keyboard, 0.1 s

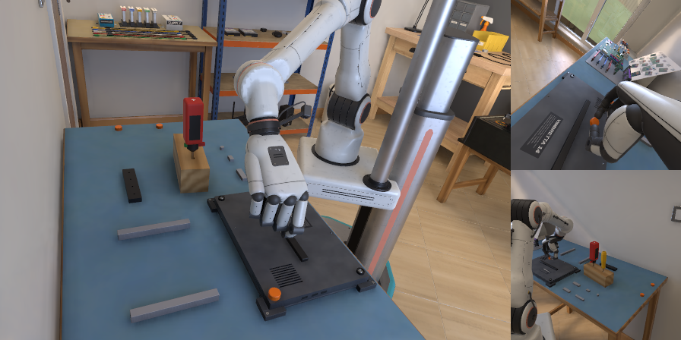R 107 484 572, 0 100 0, 38 0 -92, 6, tips 25 47 154, 26 85 156, 9 63 92, -14 60 81, -31 59 74. Base. Camera 1345, 7 52 85, 99 -13 0

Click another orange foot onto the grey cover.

> d21 f2 s8 e2 x6
